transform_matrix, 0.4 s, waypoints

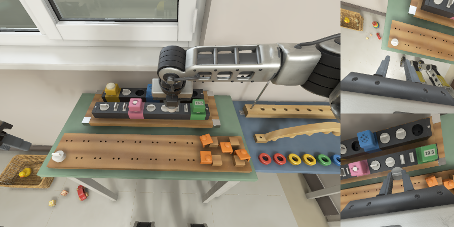R 463 6 161, 33 1 -94, 2 -100 0, 25. L 269 392 205, 17 0 -99, 0 -100 0, 40. Base. Head 2 52. Camera 116 2 540, 62 2 -78, 3 -100 0
right matrix: 0.942 0.017 0.334 0.463 0.015 -1.000 0.008 0.006 0.334 -0.002 -0.943 0.161; gripper: 0.025
left matrix: 0.985 0.000 0.170 0.269 0.000 -1.000 -0.002 0.392 0.170 0.002 -0.985 0.205; gripper: 0.040
base: 0.000 0.000 0.000
head: 0.027 0.900

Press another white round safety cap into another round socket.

right matrix: 0.940 0.009 0.342 0.585 0.007 -1.000 0.005 -0.083 0.342 -0.002 -0.940 0.147; gripper: 0.000
left matrix: 0.985 0.000 0.170 0.269 0.000 -1.000 -0.002 0.393 0.170 0.002 -0.985 0.205
